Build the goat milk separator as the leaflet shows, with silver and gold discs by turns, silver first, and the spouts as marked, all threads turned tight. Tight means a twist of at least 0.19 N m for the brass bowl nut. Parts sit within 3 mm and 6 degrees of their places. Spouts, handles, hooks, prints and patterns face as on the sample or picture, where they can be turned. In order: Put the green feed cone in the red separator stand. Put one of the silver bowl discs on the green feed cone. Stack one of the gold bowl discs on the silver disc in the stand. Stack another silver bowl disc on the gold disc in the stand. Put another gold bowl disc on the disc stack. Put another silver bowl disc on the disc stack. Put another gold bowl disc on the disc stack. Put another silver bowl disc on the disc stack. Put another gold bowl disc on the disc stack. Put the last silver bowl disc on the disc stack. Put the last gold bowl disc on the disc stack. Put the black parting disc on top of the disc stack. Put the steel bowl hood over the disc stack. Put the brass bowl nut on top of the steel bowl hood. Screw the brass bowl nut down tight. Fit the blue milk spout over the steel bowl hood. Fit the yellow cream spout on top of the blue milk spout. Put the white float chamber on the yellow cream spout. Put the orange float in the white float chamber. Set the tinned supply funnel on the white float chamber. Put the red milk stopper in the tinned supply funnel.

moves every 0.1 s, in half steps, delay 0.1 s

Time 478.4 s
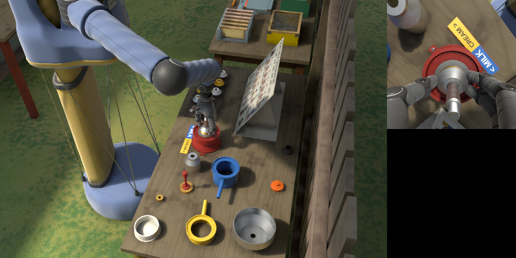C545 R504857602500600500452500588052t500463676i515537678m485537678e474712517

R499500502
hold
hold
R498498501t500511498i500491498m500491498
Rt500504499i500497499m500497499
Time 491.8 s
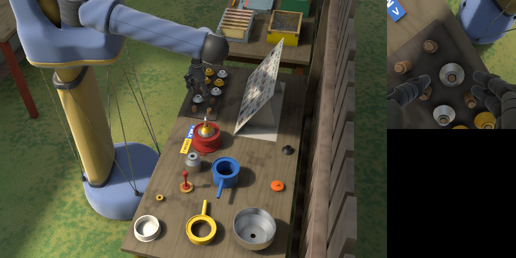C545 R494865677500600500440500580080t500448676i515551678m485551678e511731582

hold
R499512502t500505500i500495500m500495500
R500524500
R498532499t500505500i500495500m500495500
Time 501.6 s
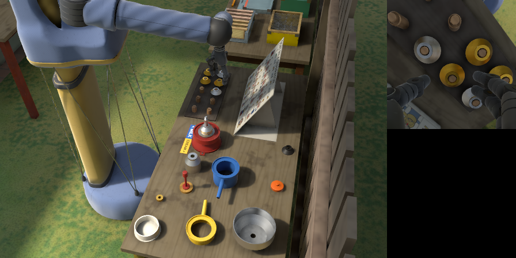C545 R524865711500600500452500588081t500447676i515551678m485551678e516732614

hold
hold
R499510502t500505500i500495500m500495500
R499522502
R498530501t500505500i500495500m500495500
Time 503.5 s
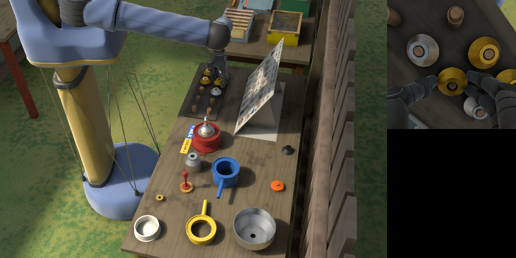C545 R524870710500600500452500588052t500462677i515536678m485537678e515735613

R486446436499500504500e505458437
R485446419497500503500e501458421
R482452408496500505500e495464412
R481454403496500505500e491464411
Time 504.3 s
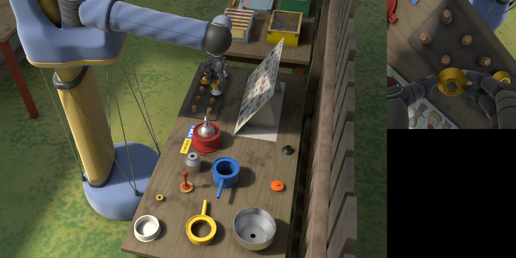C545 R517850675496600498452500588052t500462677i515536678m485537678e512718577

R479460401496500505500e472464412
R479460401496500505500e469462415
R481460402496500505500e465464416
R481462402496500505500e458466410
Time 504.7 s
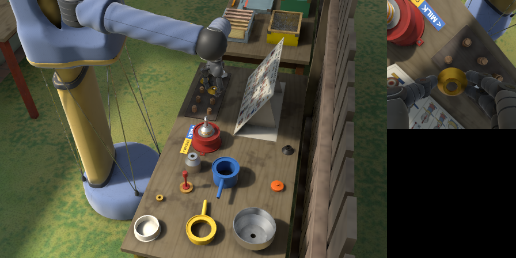C545 R514843656493600496452500588052t500462677i515536678m485537678e507712563

R481462402496500505500e455468413
R480464399496500505500e452472416
R480466397496500505500e449470415
R480472399496500505500e446472419
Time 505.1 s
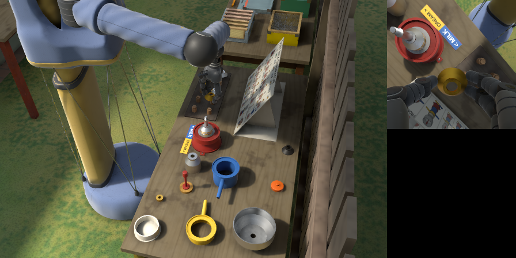C545 R509835632490599495452500588052t500462677i515536678m485537678e494703540

R480478399496500505500e443476422
R480484399496500505500
R483502412496500505500
R486520430
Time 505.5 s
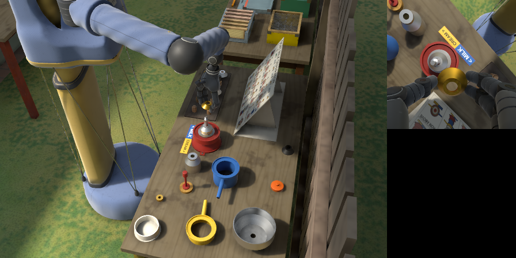C545 R506831613487599493452499588052t500462677i515536678m485537678e485700528

R489534456
R494540478498500501500
R496532493
R498518501
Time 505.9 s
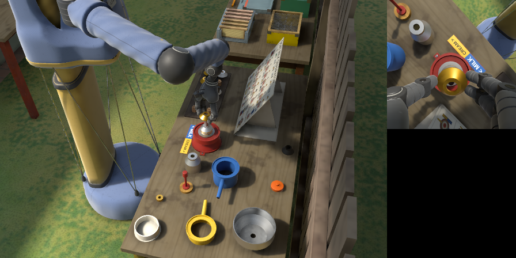C545 R503839602485598492452499588052t500462677i515536678m485537678e479704522

R499506504
hold
R498498501
hold
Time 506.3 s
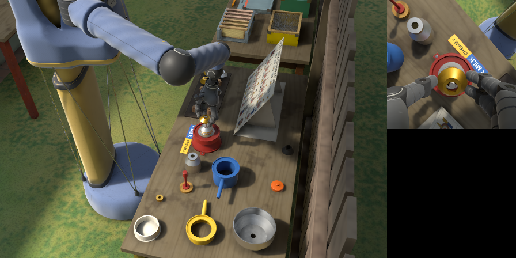C545 R504841602485598492452500588052t500462677i515536678m485537678e479705522

hold
R499506504
R501514504e505508505
R499516502e505506505
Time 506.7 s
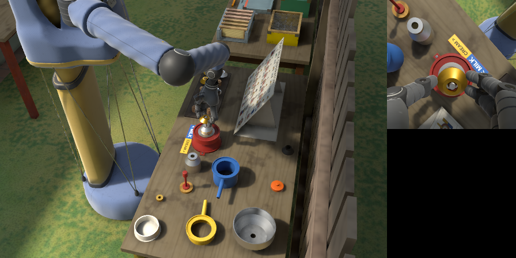C545 R503842602485598492452500588052t500462677i515536678m485537678e480706522

R498508501e501506502
R494502500
R492502500
R494502498
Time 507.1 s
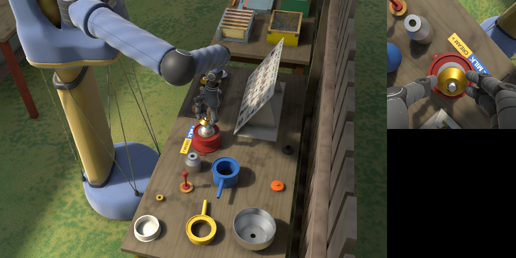C545 R503844602485599492452500588052t500462677i515536678m485537678e480707522

R496504501
R500510500502500494500t500511497i500488498m500486497
R502518501505500489500
R500526500512500480500t500509498i500490498m500488498
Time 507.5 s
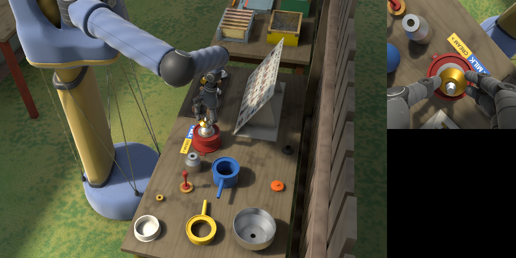C545 R503846602487599493451500587031t500475673i515527676m485528676e478708521

R499532502513500475500t500507499i500493499m500493499
R498528501509500482500t500492504i500502503m500506503
R499496504499500502500t500495503i500503502m500503502
R499496504496500507500t500498502i500499501m500500501
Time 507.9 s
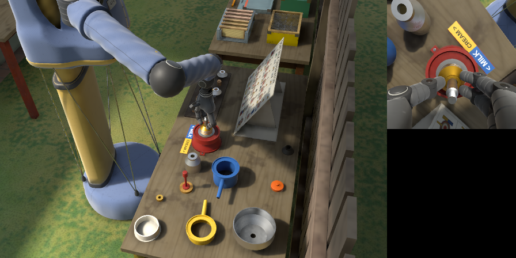C545 R503850602499600500451500587030t500474674i515526677m485527677e472711515

Rt500503500
Rt500504499i500497499m500497499
Rm500497500
Rt500503500
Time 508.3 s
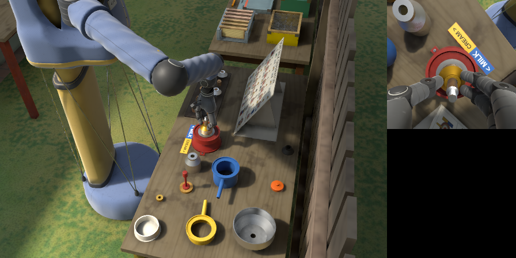C545 R504850602496600498451500587031t500473676i515526678m485528677e473711516

Rt500501500i500499500m500499500
R499500504t500499500i500502501m500501500
Rt500497500i500504501m500503500
R499496502t500496500i500505501m500504500
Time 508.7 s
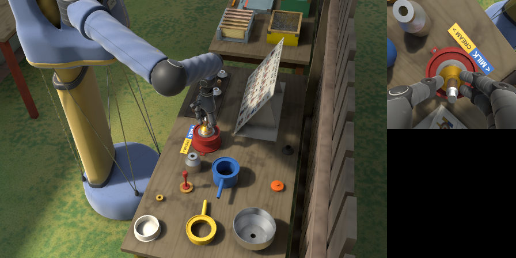C545 R504850602496600498451500587031t500473676i515525678m485528678e473711516

R501486504t500495500i500506500m500505500
R504474509t500490500i500511500m500510500
R513468527t500482501i500518500m500517500
R527470547t500480501i500519500m500518500e535486532
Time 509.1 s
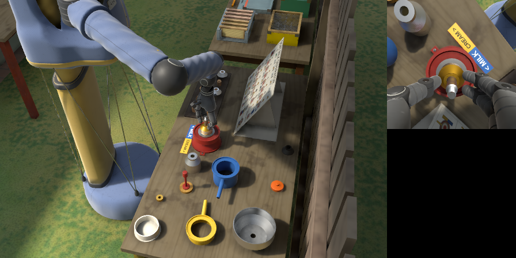C545 R504848602496600498452500587042t500467676i515532678m485533678e473710516

R539484569e552496552
R549498586501500498500i500508500e563504567
R544510597
R537516599
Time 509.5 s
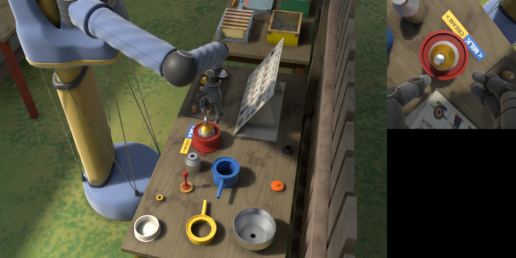C545 R513845618497600498452500587080t500448677i515550678m485550678e487710531

R524516602501500498500
R517516606e553526581
R510516606e550526584
R505518609501500496500e545528585
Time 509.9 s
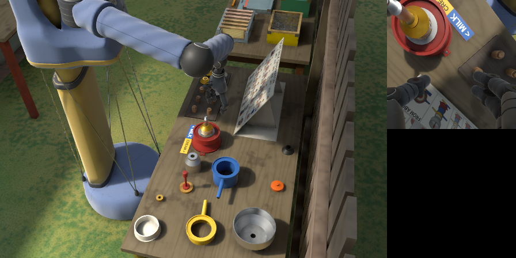C545 R519849639497600498452500588080t500448677i515551678m485551678e500715549

R500520608e540530581
R497518609e538526587
R495518609502500499500
R495518609
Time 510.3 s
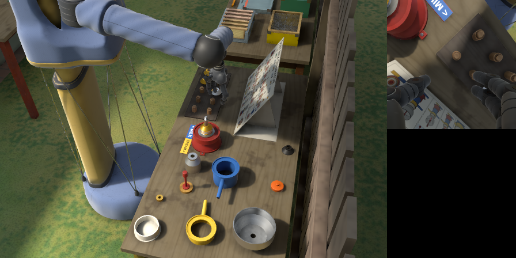C545 R519853661498600499452500588081t500448677i515551678m485551678e508721569

R494524606
R493528602501498498500e521534589
R495528588e516530579
R495532571e509530565
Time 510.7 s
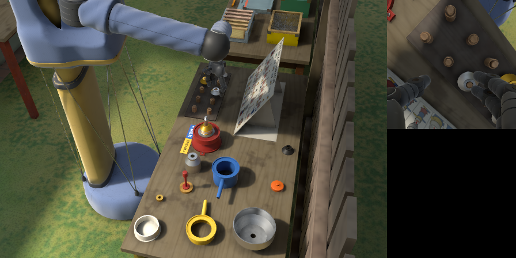C545 R519859682499600499451500587081t500448677i515551678m485551678e513728588

R496530546
R497520526
R497510512
hold
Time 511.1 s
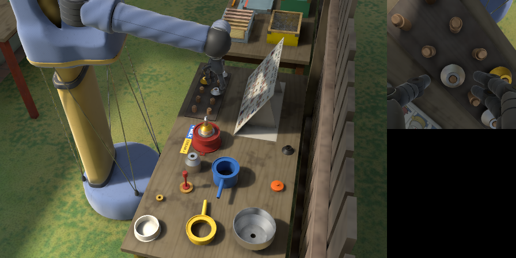C545 R518864691499600499451500587081t500448677i515551678m485551678e514732595

R499498502501500498500
hold
Rt500502500i500498500m500498500
R499508502t500505500i500495500m500495500
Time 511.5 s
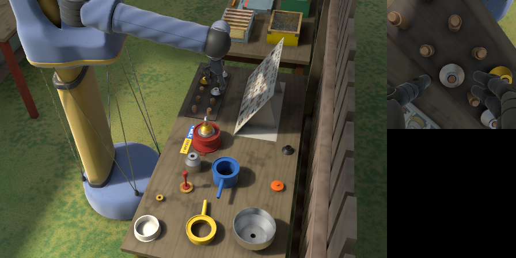C545 R518864691500600500451500587081t500448677i515551678m485551678e514732595

R499520502
R499530502t500505500i500495500m500495500
R499530502t500505500i500495500m500495500
R499526502t500505500i500495500m500495500
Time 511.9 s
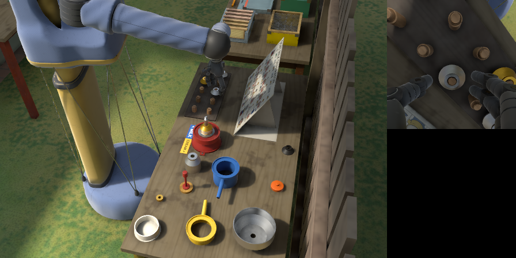C545 R519869691500600500451500587070t500453677i515546678m485546678e513736595

R499520502t500505500i500495500m500495500
R498510501t500505500i500495500m500495500
R498502501t500505500i500495500m500495500
Rt500505500i500495500m500495500
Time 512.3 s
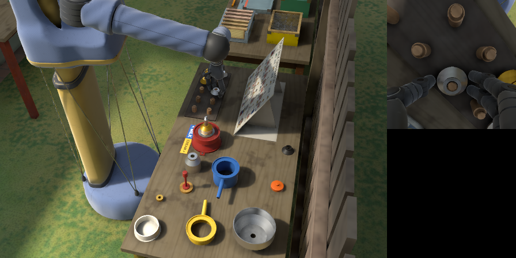C545 R519873691500600500451500587060t500458677i515541678m485541678e512738596

Rt500505500i500495500m500495500
Rt500501500i500499500m500499500
Rt500507498i500496499m500496499
Rt500513497i500491498m500492498
R499488502t500516496i500488498m500489498
